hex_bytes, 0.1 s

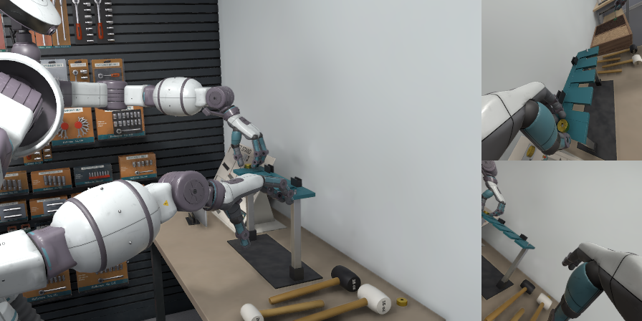R 40 392 1124, 46 82 34, 66 -57 49, 119, tips 21 -14 152, 30 130 154, 6 130 155. L 10 399 1758, -1 100 1, -89 -2 46, 34, tips 21 -31 153, 30 -85 155, 5 -85 154. Base. Camera 693, -1 22 98, 100 4 0

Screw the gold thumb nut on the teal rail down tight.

8008008008008008000008008008008008008008008008008067F97F67E981567FB69800800800800800800800800800800800800
